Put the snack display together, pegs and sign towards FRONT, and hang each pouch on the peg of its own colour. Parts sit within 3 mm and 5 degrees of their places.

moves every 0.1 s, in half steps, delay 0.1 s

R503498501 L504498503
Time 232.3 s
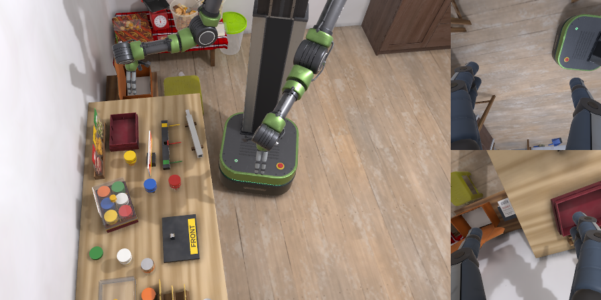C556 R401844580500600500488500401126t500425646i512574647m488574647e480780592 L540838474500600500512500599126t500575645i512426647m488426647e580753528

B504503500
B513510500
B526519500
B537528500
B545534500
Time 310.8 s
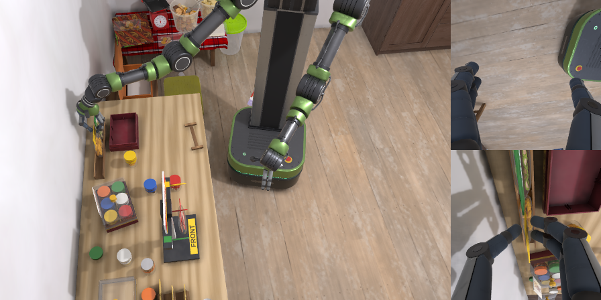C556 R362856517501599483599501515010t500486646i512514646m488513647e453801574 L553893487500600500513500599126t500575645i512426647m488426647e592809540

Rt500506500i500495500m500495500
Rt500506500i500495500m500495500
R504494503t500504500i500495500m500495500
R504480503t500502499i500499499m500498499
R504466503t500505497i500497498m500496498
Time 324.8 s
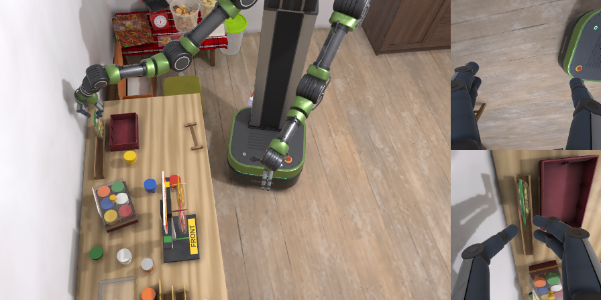C556 R360847529500600501599500515020t500480646i512518647m488518647e452801575 L553893487500600500513500599126t500575645i512426647m488426647e592809540

R501548502
R504538503
R504526503
hold
hold
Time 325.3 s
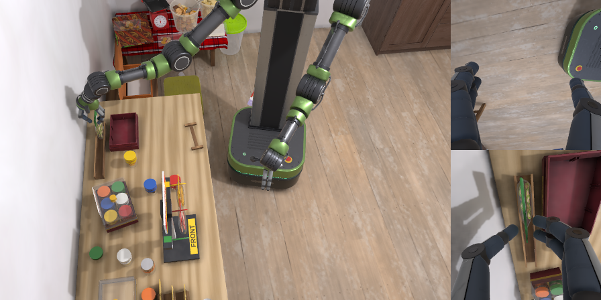C556 R360856529500600501599500515020t500480646i512518647m488518647e452801575 L553893487500600500513500599126t500575645i512426647m488426647e593809540

Rt500504500i500495500m500495500
Rt500505500i500494500
Rt500505500i500494500m500495500
Rt500505500i500494500m500494500
Rt500505500i500494500m500494500
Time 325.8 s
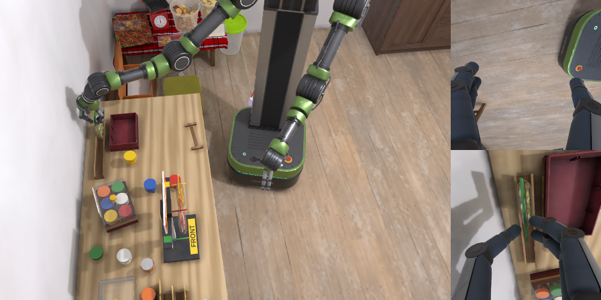C556 R360856529500600501599500515011t500485646i512513647m488514647e452801575 L553893487500600500513500599126t500575645i512426647m488426647e592809540

Rt500505500i500494500m500494500
Rt500505500i500494500m500494500
Rt500505500m500495500
Rt500501499i500498499m500498499
Rt500504498i500496498m500497498
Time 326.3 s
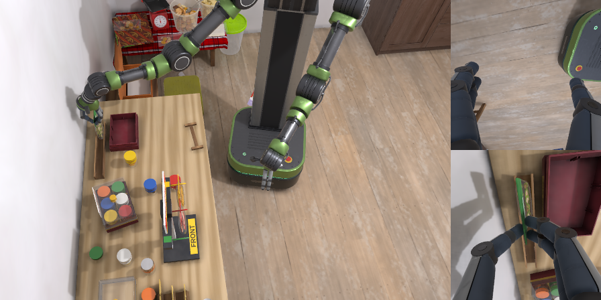C556 R360856529500600501599500515000t500491646i512507648m488507648e452801575 L553893487500600500513500599126t500575645i512426647m488426647e592809540

Rt500507496i500493497m500494497
Rt500509496i500493497m500494497
R503494501t500509496i500493497m500493497
R503482501
R503466501
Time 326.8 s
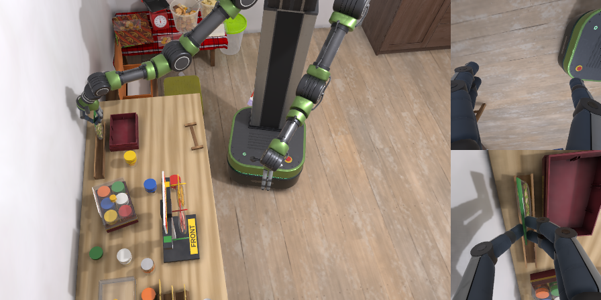C556 R360856529500600501599500515000t500491645i512506647m488506646e452801575 L553893487500600500513500599126t500575645i512426647m488426647e592809540

R504446503
R504430503
R504418503
R504412503
R504422503
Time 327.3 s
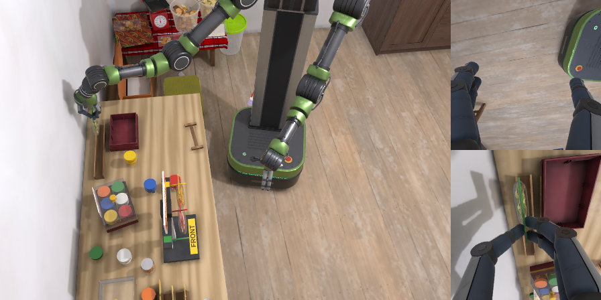C556 R360846528500600500599500515000t500491645i512506647m488506646e452800575 L553893487500600500513500599126t500575645i512426647m488426647e592809540

R503436501
R501458502
hold
hold
hold
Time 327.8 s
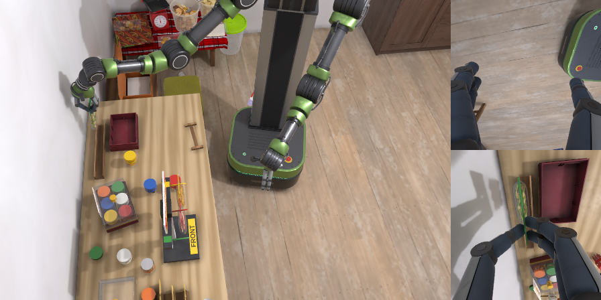C556 R360836528500600501599500515000t500491645i512506647m488506646e451798574 L553893487500600500513500599126t500575645i512426647m488426647e592809540

hold
R511478499
R517458494500502500500
R523426487
R525400482
R521376479
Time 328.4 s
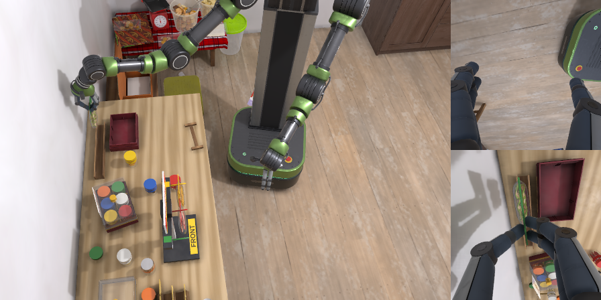C556 R361832528500600501599500515000t500491645i512506647m488506646e451798573 L553893487500600500513500599126t500575645i512426647m488426647e593809540

R516360477
R511352477
R511350477
R511348477
R512348479
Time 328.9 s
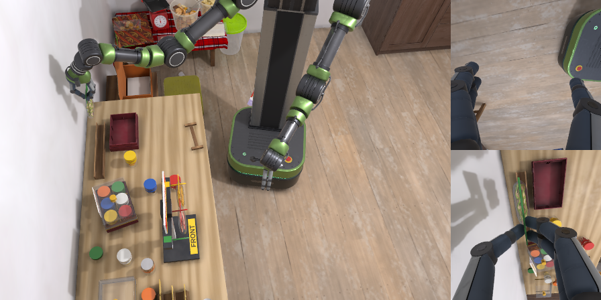C556 R364807523500600501599500514000t500491645i512506647m488506646e447788568 L553893487500600500513500599126t500575645i512426647m488426647e592809540

R511356481
R512368483
R512390488
R509416491t500508497i500492496
R507446497
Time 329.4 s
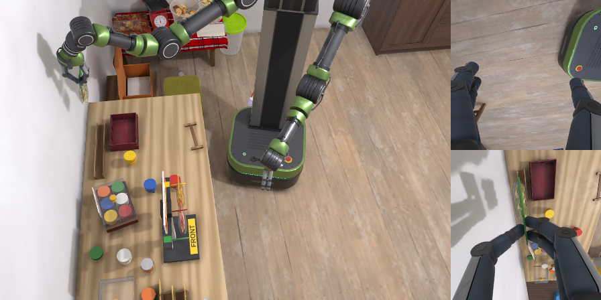C556 R366781519500600501599500514000t500491645i512506647m488506646e443771563 L553893487500600500513500599126t500575645i512426647m488426647e592809540

hold
hold
hold
R504496503501500502500
hold
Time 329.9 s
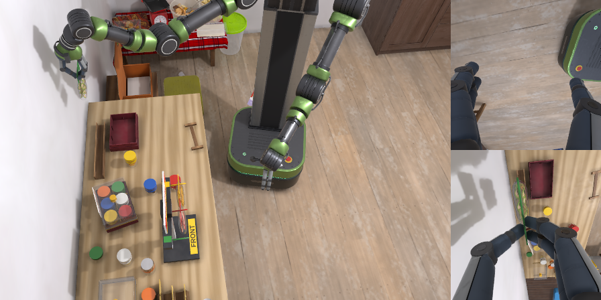C556 R366774518500600501599500514000t500491645i512505647m488506646e443767562 L553893487500600500513500599126t500575645i512426647m488426647e592809540

hold
hold
B503503500
B509509500
B516516500
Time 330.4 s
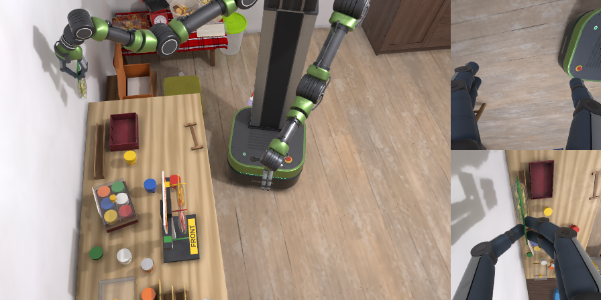C556 R366774518499600501599500514000t500491645i512505647m488506646e443767561 L553893487500600500512500599126t500575645i512426647m488426647e593809540

B523522500
B530528501
B536534501
B540539500
B544543500
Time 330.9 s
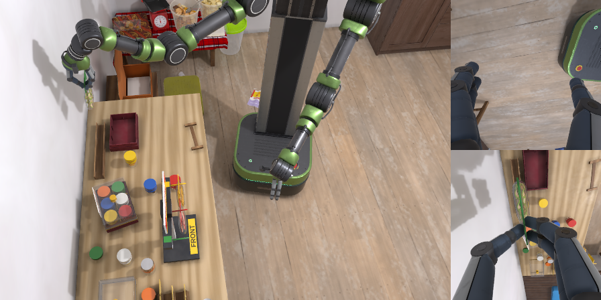C556 R377774504499600501599500515000t500491645i512505647m488506646e454767547 L564893473500600500512500599126t500575645i512426647m488426647e603809526

B547546500
B550548501
B552550500
R503498501 B554552501
B554552500
